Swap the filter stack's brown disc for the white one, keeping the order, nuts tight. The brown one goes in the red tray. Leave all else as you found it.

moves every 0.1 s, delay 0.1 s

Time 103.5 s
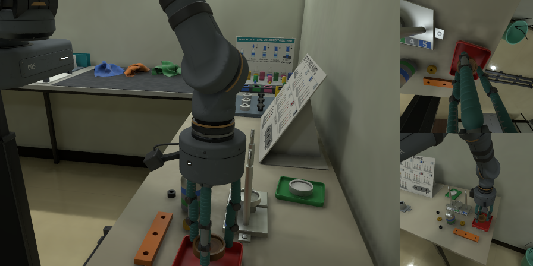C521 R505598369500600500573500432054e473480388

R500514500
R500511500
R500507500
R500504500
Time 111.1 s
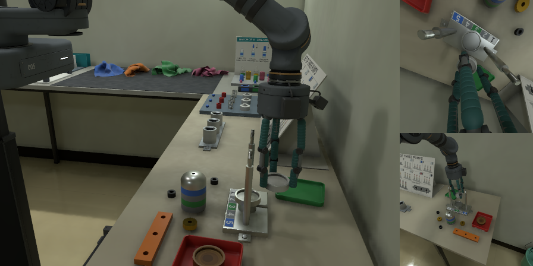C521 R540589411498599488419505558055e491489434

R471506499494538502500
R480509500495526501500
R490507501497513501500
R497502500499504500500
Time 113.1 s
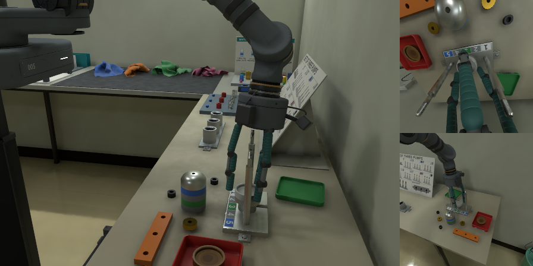C521 R527594410489598484466511593064e489489436

R499496501
R500490500
R501480499
R500471500
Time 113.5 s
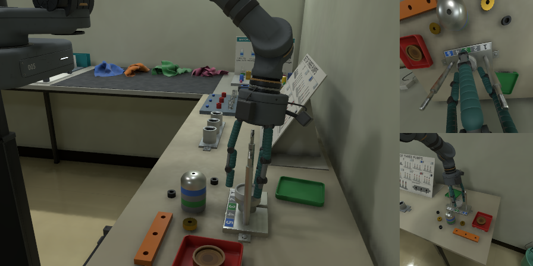C521 R526591410488598484466511593064e489487437

R500464500
R500460500
R500459500
R501459500
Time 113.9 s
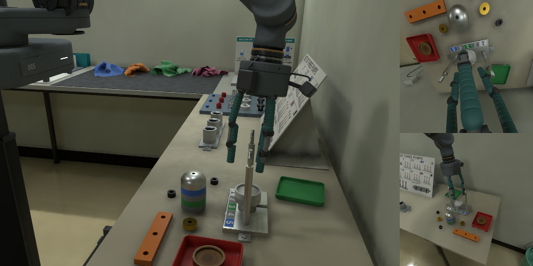C521 R526575410489598484465511593064e486477438

R500460500
R499461500500500500506
R495467500501500500500
R490476501502500500500
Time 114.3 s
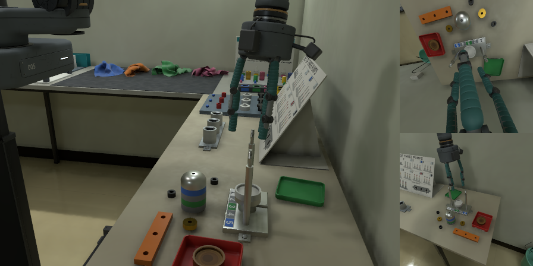C521 R526558411490598484465511593066e482467439

R484492501503501499500
R477508503503501498500
R470523504504500497500
R466533506505500496500
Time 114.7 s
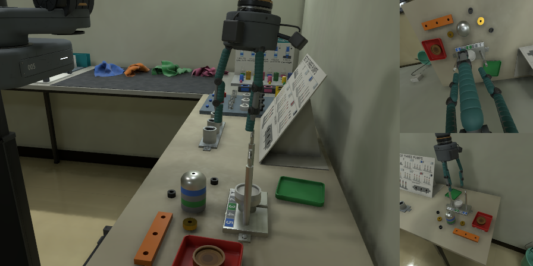C521 R518557411492599489466508594070e476460439

R464539505506500496500
R466539505506500496500e487505493
R471537504505500497500
R477532503503500498500
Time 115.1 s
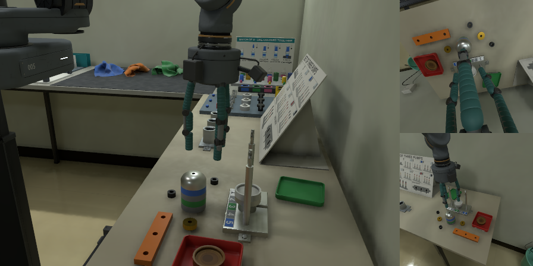C521 R503574414498600497466502594070e470459437

R484523502502500499500
R490514501501500499500
R496506500
hold
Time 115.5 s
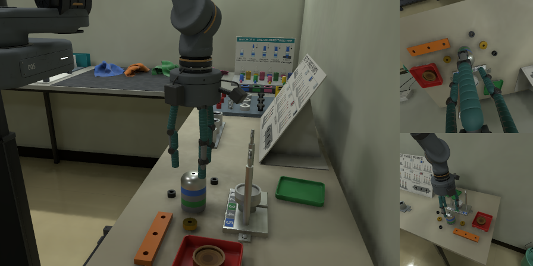C521 R497583414500600500466500594070e468462434

hold
hold
R500500500
R500501500
R499505500
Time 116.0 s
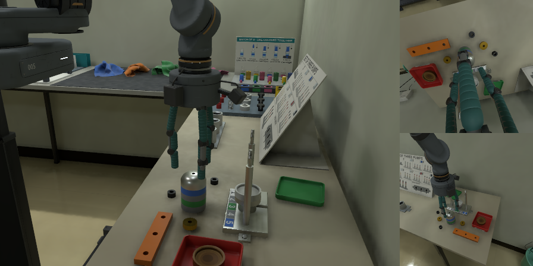C521 R497583414500600500466500594070e468462434

R499511500
R499522500
R499530500
R499533500
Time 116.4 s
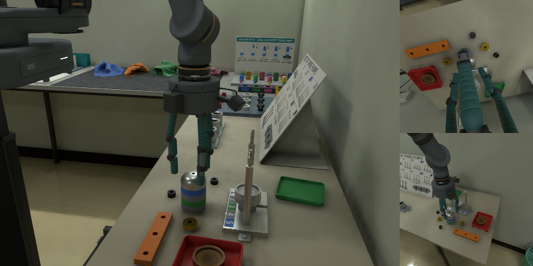C521 R497588414500600500466500594070e470466433

R500532500
R500527500
R500520500
R500513500
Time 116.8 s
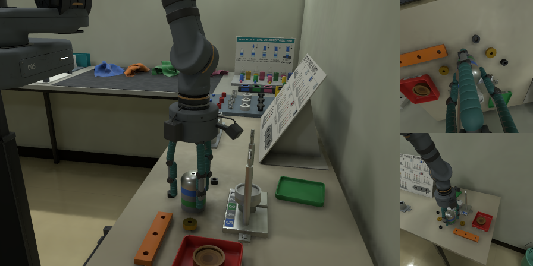C521 R497601414500600500466500594070e474476430

R500508500
R500504500
hold
hold
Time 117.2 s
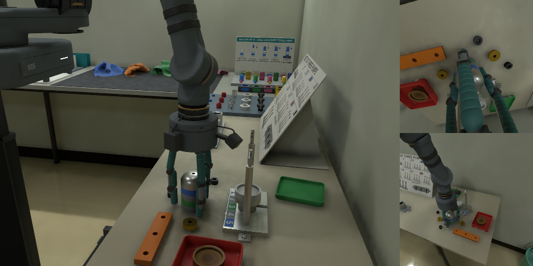C521 R497606414500600500466500594070e475480429

R500500500500500500480
R500500500
hold
hold
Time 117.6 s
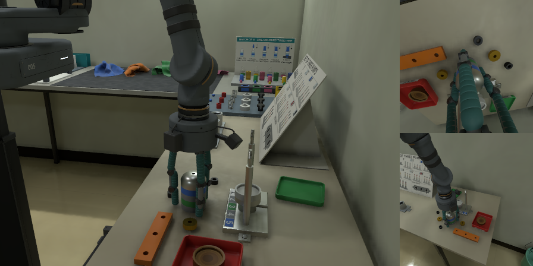C521 R497606414500600500466500594062e475480429

hold
hold
hold
R500500500500500500494
hold
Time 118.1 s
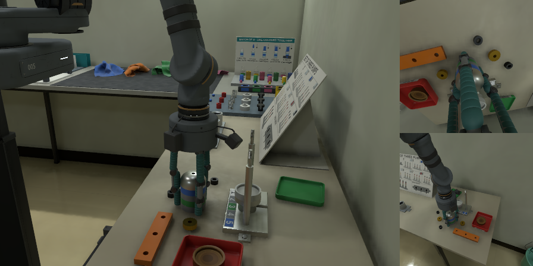C521 R497606414500600500466500594055e475480429

hold
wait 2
R500496500
R502490500500498500500
R510481498500491500500
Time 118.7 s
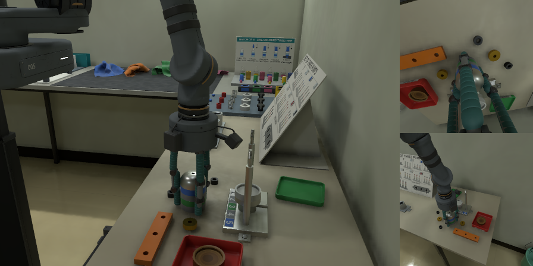C521 R497605414500600500466500594054e475479429

R518473497501482500500
R526468495501474500500
R532468495500468500500
R534471495500465500500
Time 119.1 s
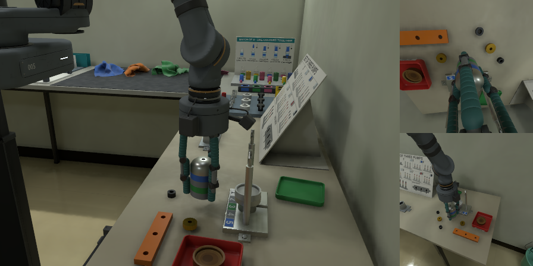C521 R504595413500600500444500583054e476473430

R534476495500465500500
R534490495501466499500
R532504495501468499500
R525511496500474499500
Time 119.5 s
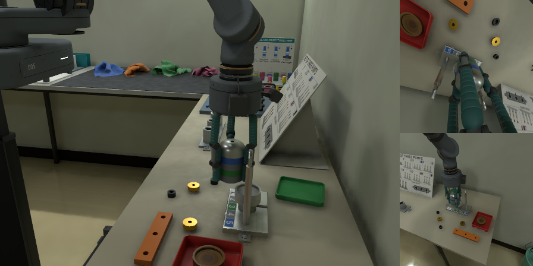C521 R518585411499600500411499545054e481472430

R517510498500482499500
R508506500500491499500
hold
R500499500
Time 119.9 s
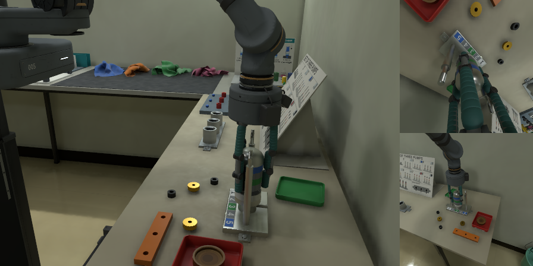C521 R526589410499600500402499518054e485479428

hold
hold
R500501500
R500503500
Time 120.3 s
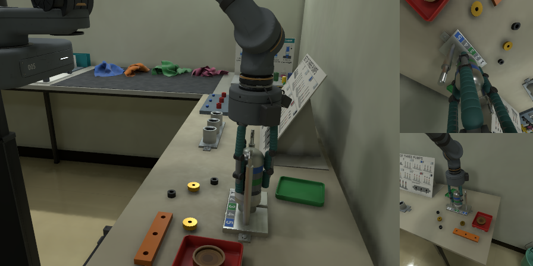C521 R526589410500600500402500518054e485478428

R500503500
R500503500
R500503500
R500503500
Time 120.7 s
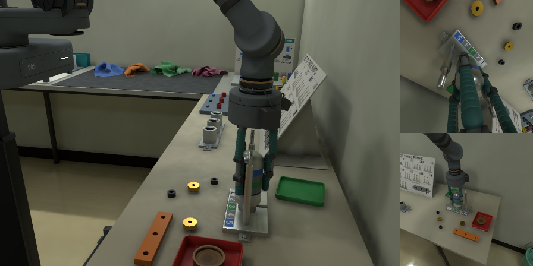C521 R526591410500600500402500518054e485480428

hold
hold
hold
hold
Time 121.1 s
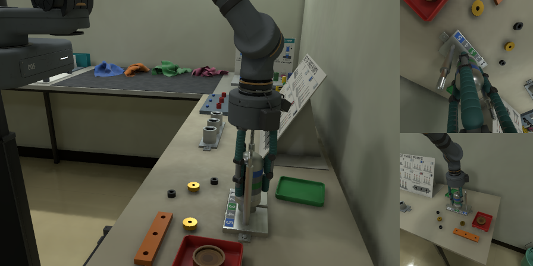C521 R526592410500600500402500518054e485480428

R500501500500500500512
hold
hold
hold
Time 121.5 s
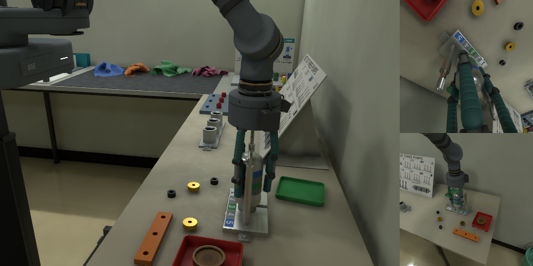C521 R526592410500600500402500518066e486480428

R499499500
R500494500
R500487500
R500476500
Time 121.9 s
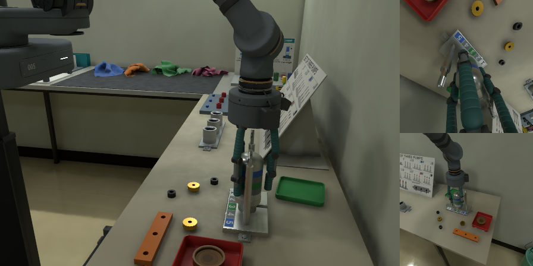C521 R526590410500600500402500518067e485480428

R500466500
R500459500
R499458500501499500500
R496463498501492500500
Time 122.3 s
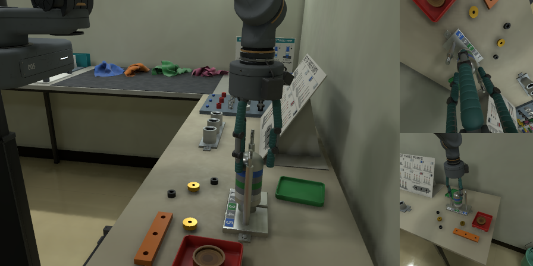C521 R526577410500600500402501518067e482470429

R492470495500482501500
R485482491500470501500
R479492489500459501500
R476498487500453500500
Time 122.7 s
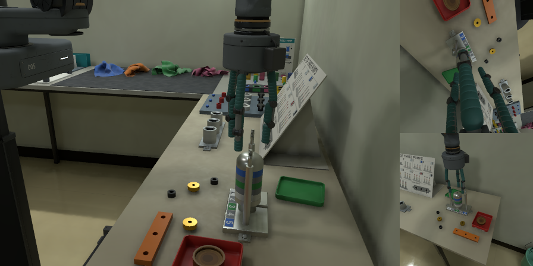C521 R521564408500600500401500485066e477461429

R476499487500452500500
R476500487500452501500
R476500488500451501500
R476500488501451501500
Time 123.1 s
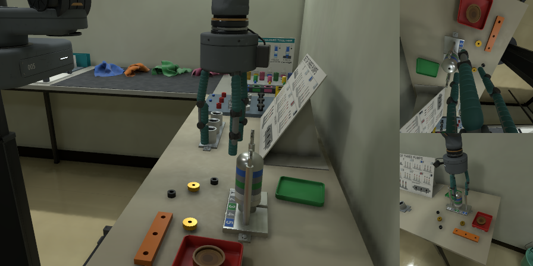C521 R511564402500600499436500424066e471454424

R476502488501452500500
R476509487500452500500
R476517488500452500500
R476528488500451501500
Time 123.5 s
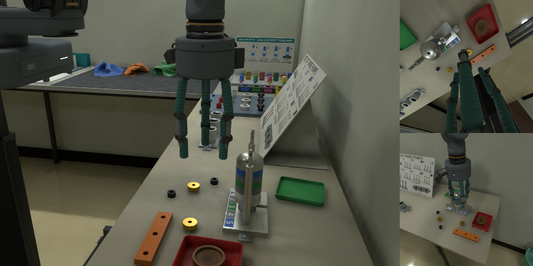C521 R501567397501600500502500400066e466450418

R476538488500451501500
R476544488500452500500
R476544488500452500500
R475542488500452500500
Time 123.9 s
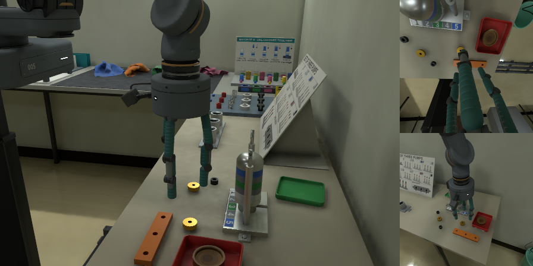C521 R490583392500600500568500426067e468456408

R477538489500455500500
R482527491500466500500
R489516494500477500500
R494507498500488500500
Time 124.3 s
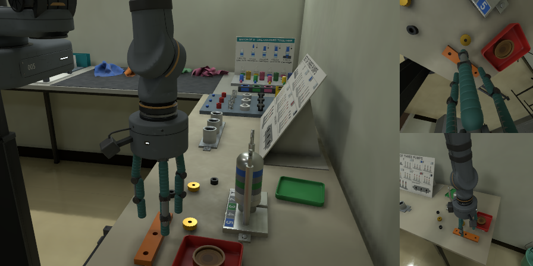C521 R482597387500600500597500476067e470467396

R498502500
hold
hold
R500505500
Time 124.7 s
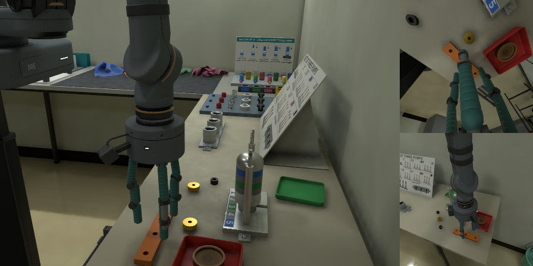C521 R481599387500600500598500482066e470468395

R500511500
R500516500
R500517500
R500513500
